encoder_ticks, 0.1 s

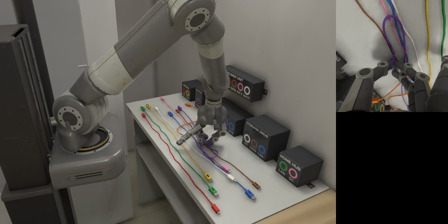R joints 27 42 49 119 -57 41 -123, 520 147 29, 4 12 -99, -96 26 -1, 6, tips 0 -9 176, 30 124 157, 0 20 178, -30 11 178. Torso joints 703. Camera 123 -699 648, 22 85 -47, 97 -25 0
2354,2529,2610,3403,1400,2515,651,6,0,-9,176,30,124,157,0,20,178,-30,11,178,703

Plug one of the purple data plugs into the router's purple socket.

2358,2526,2604,3414,1408,2484,697,8,0,-11,175,30,124,157,0,20,178,-30,11,178,703
